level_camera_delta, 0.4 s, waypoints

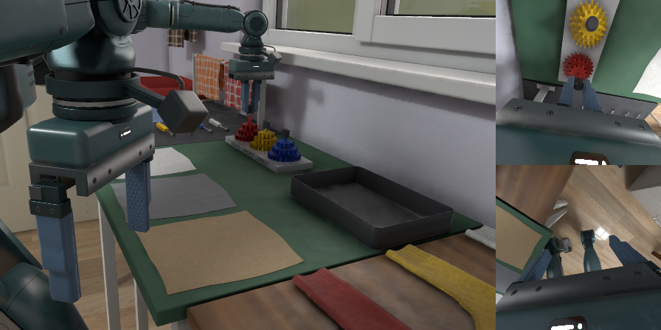R -118 197 346, 0 100 0, -23 0 -97, 110. L 13 223 1140, -1 100 0, -90 -1 -44, 17. Base. Camera 327, 1 32 95, 100 -3 0

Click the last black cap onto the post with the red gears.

R500500500 L500505500500500500483
